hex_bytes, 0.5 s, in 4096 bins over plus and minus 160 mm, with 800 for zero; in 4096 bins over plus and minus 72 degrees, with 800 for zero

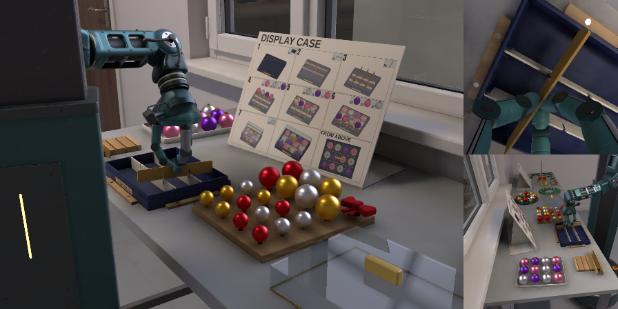R -127 396 1076, -7 100 -4, -53 0 85, 0, tips 0 -9 152, 5 3 151, -5 3 151. Base. Camera 449, -1 33 94, 100 3 0

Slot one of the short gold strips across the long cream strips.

80C7FD894801770800B78800800800800800800800800800800800800
